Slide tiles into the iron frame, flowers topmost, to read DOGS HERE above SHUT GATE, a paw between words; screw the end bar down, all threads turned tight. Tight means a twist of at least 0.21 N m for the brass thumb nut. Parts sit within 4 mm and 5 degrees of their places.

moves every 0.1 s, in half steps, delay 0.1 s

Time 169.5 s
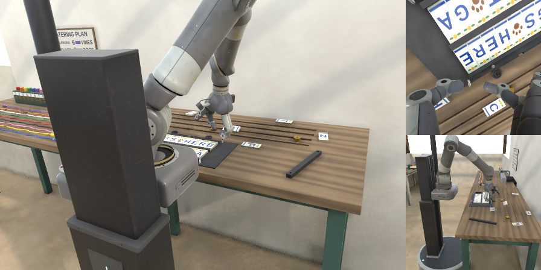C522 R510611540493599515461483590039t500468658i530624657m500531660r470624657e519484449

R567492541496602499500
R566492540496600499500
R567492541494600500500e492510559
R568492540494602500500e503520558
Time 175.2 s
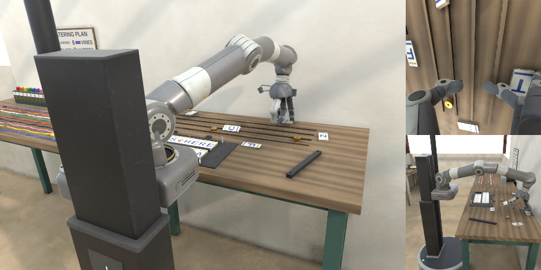C522 R574616565487597477549526583039t500468658i530625657m500531660r470624657e529530500

R502488504
R503488505
Ri500505496
Ri500505496
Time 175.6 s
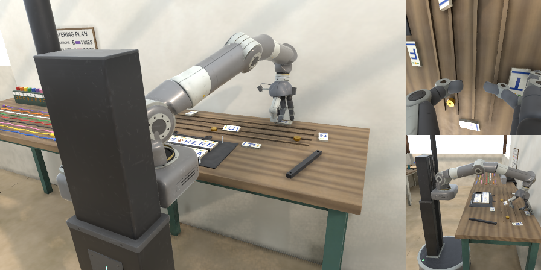C522 R574614566487597478549526583039t500468658i530620661m500531660r470624657e529529500

hold
hold
R500494500500506500500
R502486501501512498500
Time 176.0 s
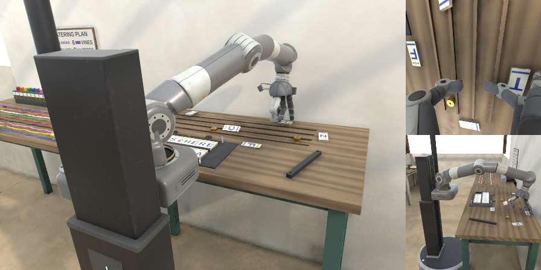C522 R574614566487597478549526583039t500468658i530625657m500531660r470624657e529529501

R505482507503534497500
R508484512505562497500
R511490515505582497500
R514494517505594494500e494478495
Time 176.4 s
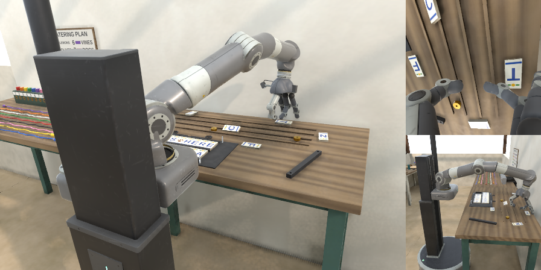C522 R575612567484597484570523567039t500468658i530625657m500531660r470624657e530529499

R513496519504598493500e476462506
R509494521502600491500e466454513
R511496518501600490500e458456519
R513496519501596490500e459464520
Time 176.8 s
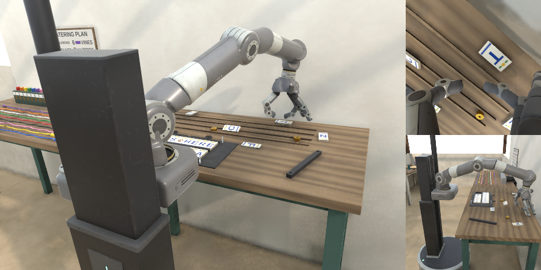C522 R578611572482598499598518502040t500468658i530625657m500531660r470624657e526522500

R512496520499592492500
R510496519497592492500
R510500519495592493500
R507500522494594495500
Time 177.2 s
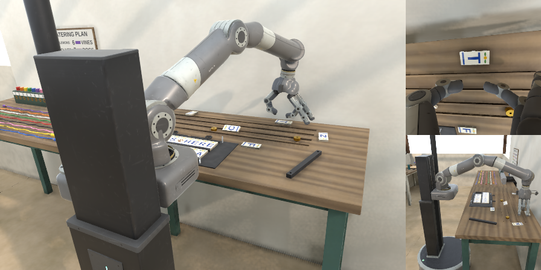C522 R581611576492599507575511435040t500468658i530625657m500531660r470624657e518517504

R510502522494594495500
R512502523493596496500
R513502522491598498500
R512508520492592501500
